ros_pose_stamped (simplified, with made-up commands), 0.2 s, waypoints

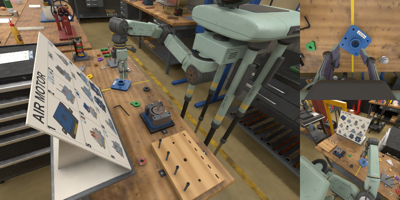R 577 -234 76, -1 1 -100, -4 -100 -1, 58. Base. Camera 812 504 524, -39 -66 -64, -89 46 7
pose: {position: {x: 0.5775, y: -0.2335, z: 0.0757}, orientation: {x: -1.000, y: 0.022, z: 0.004, w: 0.004}}
gripper: {position: 0.0578}
base: {forward: 0.0000, left: 0.0000, turn_left: 0.000}

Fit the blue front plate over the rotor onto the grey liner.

pose: {position: {x: 0.5815, y: -0.2535, z: 0.0517}, orientation: {x: -0.999, y: 0.044, z: -0.001, w: 0.000}}
